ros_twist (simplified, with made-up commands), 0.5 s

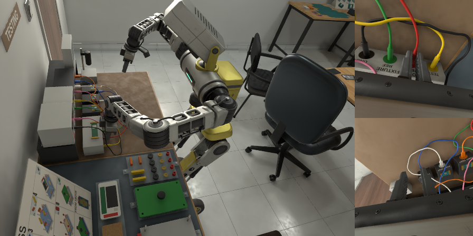R 350 -301 180, 25 -7 -97, 27 96 0, 27. L 484 36 31, 18 -1 -98, 3 100 0, 9. Base. Camera 522 797 902, -32 -65 -69, -94 30 15

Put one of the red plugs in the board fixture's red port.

right_twist: {linear: {x: 0.000, y: 0.000, z: 0.000}, angular: {x: 0.00, y: 0.00, z: 0.00}}
right_gripper: {position: 0.027}
left_twist: {linear: {x: -0.003, y: 0.000, z: 0.006}, angular: {x: 0.00, y: 0.00, z: 0.00}}
left_gripper: {position: 0.021}
cmd_vel: {linear: {x: -0.001, y: 0.000}, angular: {z: 0.000}}
